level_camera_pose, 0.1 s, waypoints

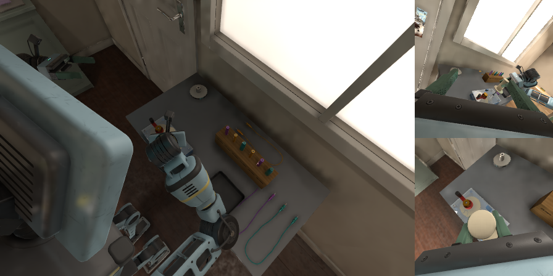R -126 625 322, -8 78 62, 99 -1 14, 39. L -432 500 527, 100 7 5, 7 -32 -95, 110. Base. Camera 1574, 1 90 44, 100 -2 0
R469656331492578562599499514039 L392625382600507505507468405110 B500500500

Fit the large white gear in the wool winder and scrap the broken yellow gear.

R482658341491577563599500514029
